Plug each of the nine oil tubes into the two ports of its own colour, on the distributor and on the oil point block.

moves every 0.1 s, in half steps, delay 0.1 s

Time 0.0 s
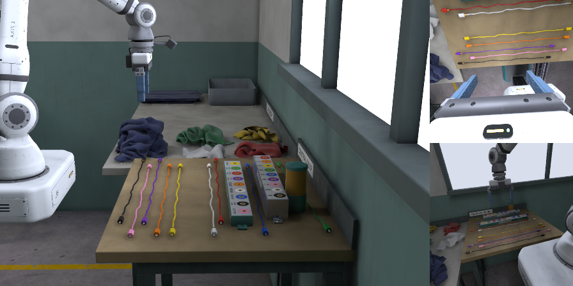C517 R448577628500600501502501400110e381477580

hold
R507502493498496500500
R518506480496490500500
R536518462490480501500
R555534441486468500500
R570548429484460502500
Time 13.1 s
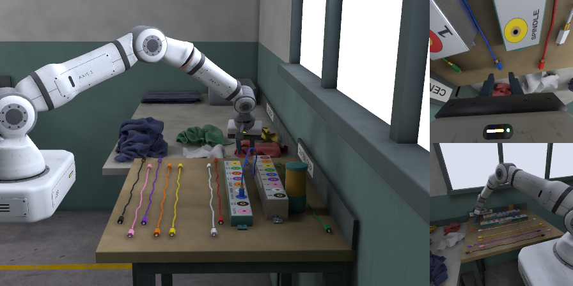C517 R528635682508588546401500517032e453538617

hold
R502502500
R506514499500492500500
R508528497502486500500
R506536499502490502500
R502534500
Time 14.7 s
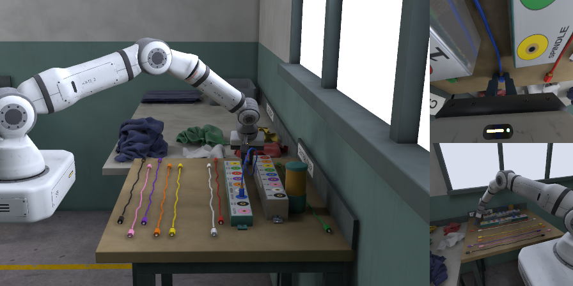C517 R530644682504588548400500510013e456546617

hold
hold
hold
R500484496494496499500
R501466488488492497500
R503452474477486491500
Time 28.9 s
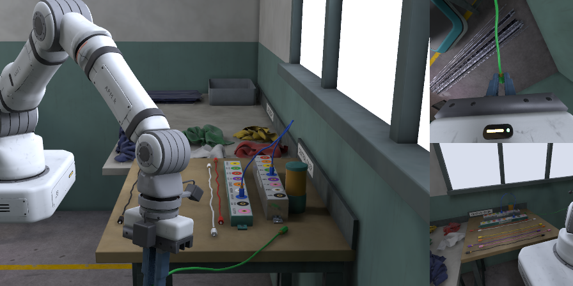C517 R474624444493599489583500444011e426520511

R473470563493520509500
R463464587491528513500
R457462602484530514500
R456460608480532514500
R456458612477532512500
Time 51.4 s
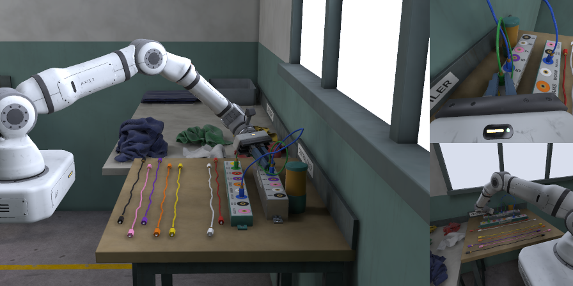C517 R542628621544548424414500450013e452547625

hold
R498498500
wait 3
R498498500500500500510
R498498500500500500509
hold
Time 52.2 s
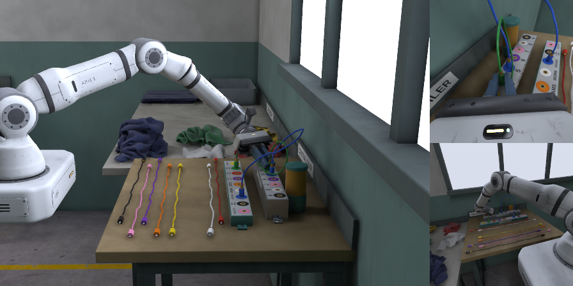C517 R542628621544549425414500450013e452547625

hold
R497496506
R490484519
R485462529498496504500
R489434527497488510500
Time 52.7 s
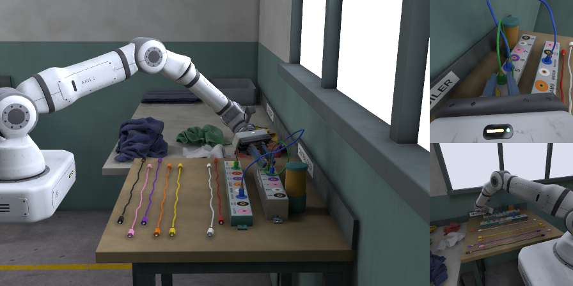C517 R542627622544549425414500450022e451546626

R498408520494482515500
R505386513492478519500
R504380502489474525500
R492384479484470535500
R477402453477466544500
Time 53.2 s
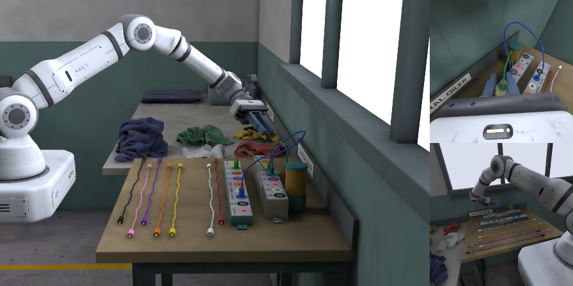C517 R541601628549552430426483435022e444528623

R459430429473466549500
R447456414470470553500
R438476401470472555500
R433490394472474557510
R428498388474476558500
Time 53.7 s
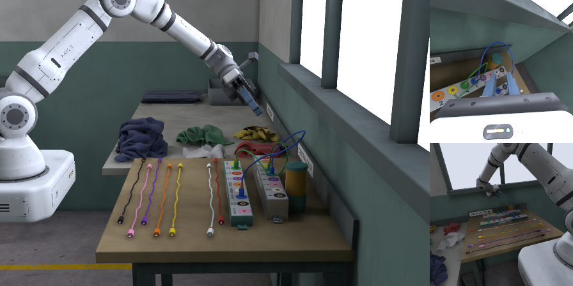C517 R529584608545557431466440428022e433505608

R428506386476476558500
R428514386477478560500
R430522388479478560500
R433532392483476563500
R439540397485476563500
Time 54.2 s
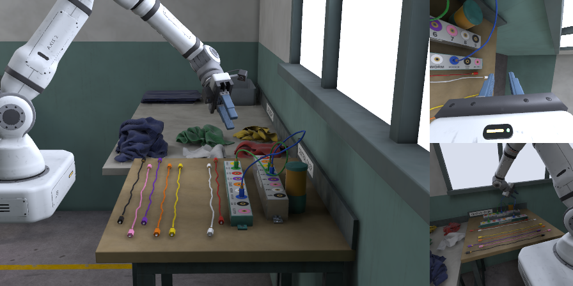C517 R509586577529562427522421442032e424494594

R448550406489476563500
R461562417491474565500
R473574431495472564500
R484586444497470562500
R493598457499468562500
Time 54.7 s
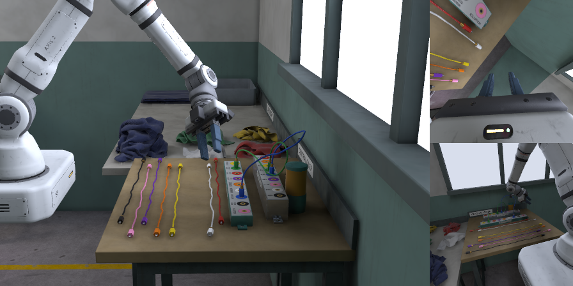C517 R497601553509566426576447462032e429495584

R502604466504468559500
R505602468506470553500
R503590474505474543500
R502570484503482528500
R501546492502490514500
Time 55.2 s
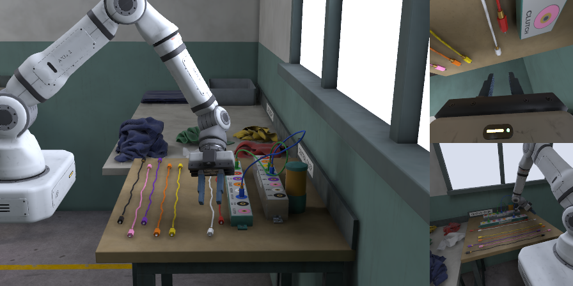C517 R497628543494569428599494486032e447511580

R500522498
hold
hold
hold
R500518500
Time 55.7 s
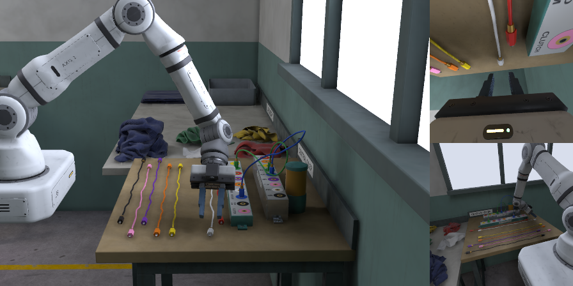C517 R497634542493570429600501491032e451516580

R500534500500502498500
R500538500
R500532500
R498524500
R500516500
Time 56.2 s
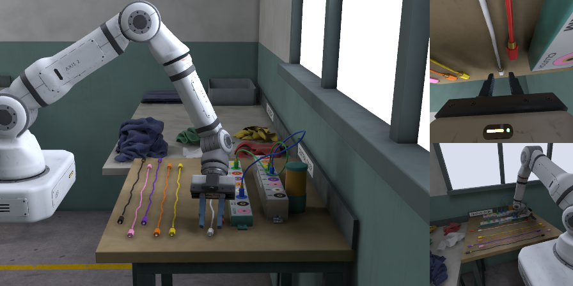C517 R497642542493570429599500490032e455521580

R500508500
hold
hold
R500500500500502500468
hold
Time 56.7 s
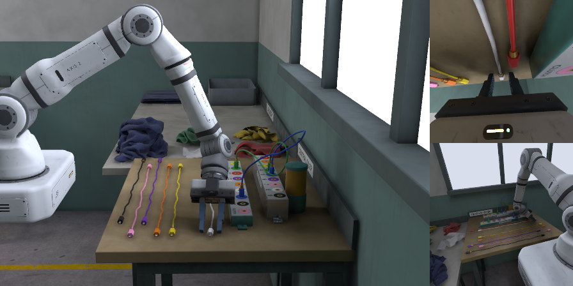C517 R497644542493570429599500490032e456523580

R500500500500500500500
hold
hold
hold
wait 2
R498476504506504501500
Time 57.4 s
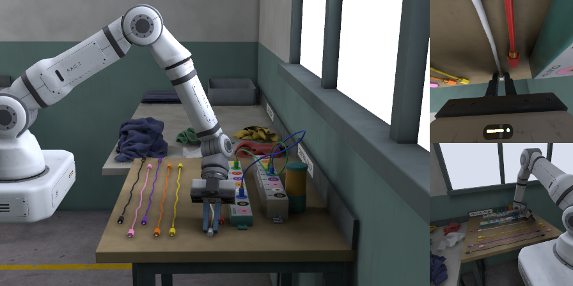C517 R497644542492570429599500489013e456523580

R493452511514510500500
R484438522528518499500
R478436532544526499500
R478434538557532494500
R479432544562532489500
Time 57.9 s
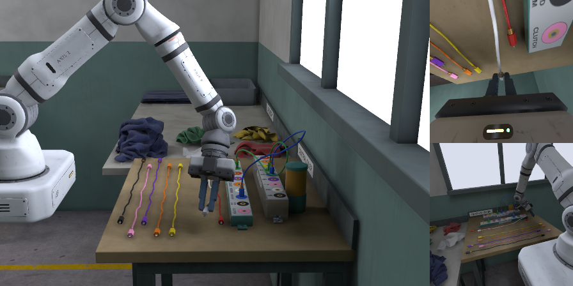C517 R494631548484586451597503474013e447510576

R487430551564528483500
R494430558563524479500
R507434565561522472500
R520436575560518468500
R541442587554514466500
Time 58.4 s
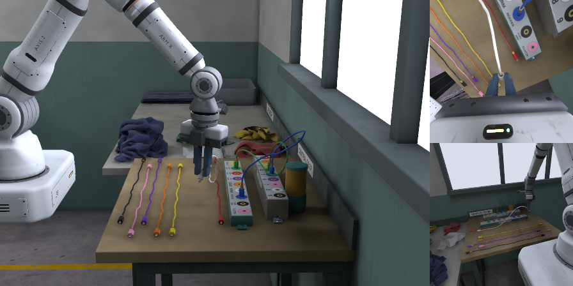C517 R492612564499600509589505455013e427493567

R558452597550510463500
R571468604544508464500
R577482603538508468500
R569504590533512473500
R553526568531518477500
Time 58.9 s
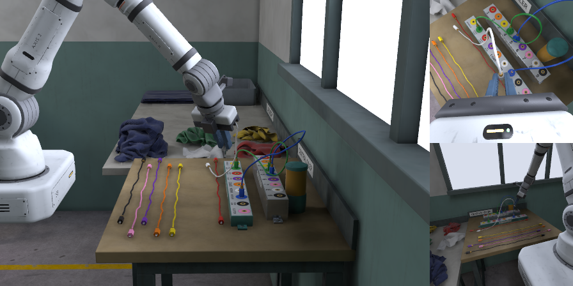C517 R510603590530584545585498447013e423491568

R534552540524526484500
R518572516515532492500
R508588503508532497500
R504594498504528500500
R508580503502518502500
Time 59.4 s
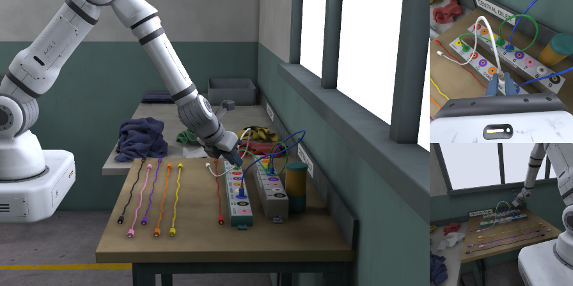C517 R516620597550573547569500427013e435499571

R509558507500508500500
R508528505
R502508502
hold
hold
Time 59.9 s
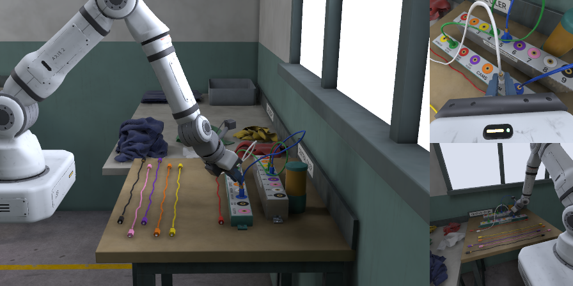C517 R518631598553573544564500423013e443507572

R502502502500500502500
R504506504
R504506504
R502506502
R500506500
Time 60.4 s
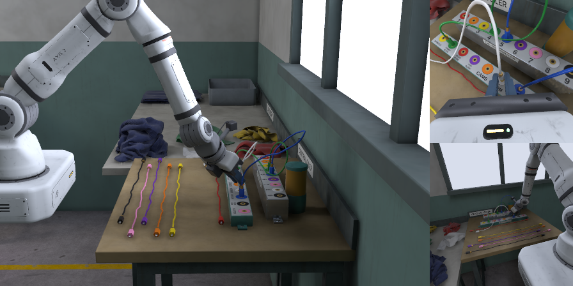C517 R519632599552573544564500423013e444507573

R500508500
R500514498
R498518498500500502500
R498524500498500504500
R498532500495500506500
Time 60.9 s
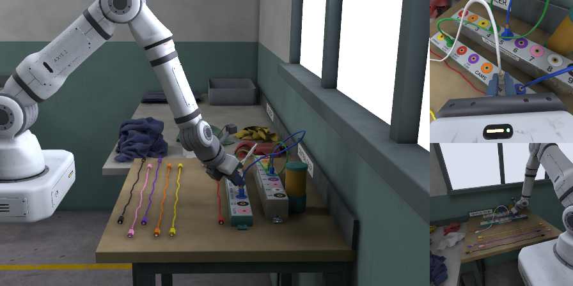C517 R519634598552573545564501424013e446509573

R498538498
R498542498495500508500
R498538498
R498534500
R498518500495502506500
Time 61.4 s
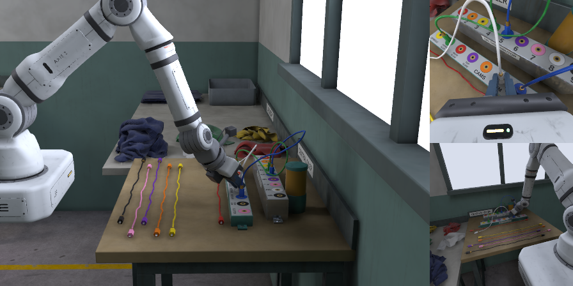C517 R519635598553572545565500424013e447511572

R498500500498502504500
R498494500
R498494500500500502500
hold
hold
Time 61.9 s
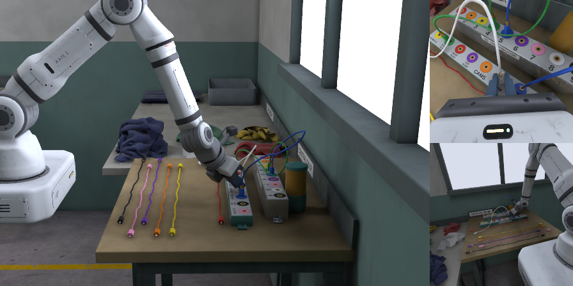C517 R519635598552573544564501423013e446510573

hold
hold
hold
R498498500500500500500
hold
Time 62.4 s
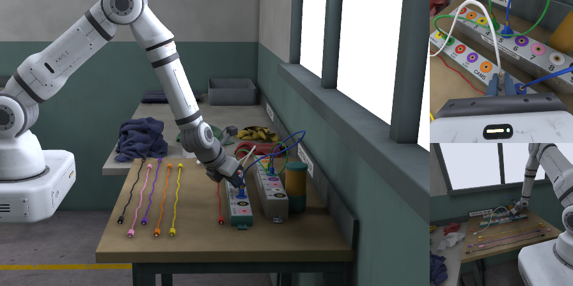C517 R519635598552573544564501423013e446510573

hold
hold
hold
hold
hold
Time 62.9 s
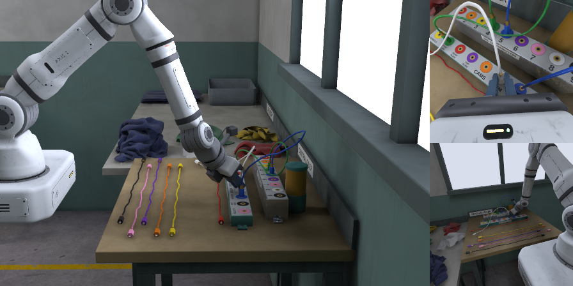C517 R519635598552573544564501423013e446510573

hold
R500498500500500500510
R500498500500500500509
hold
R498502500
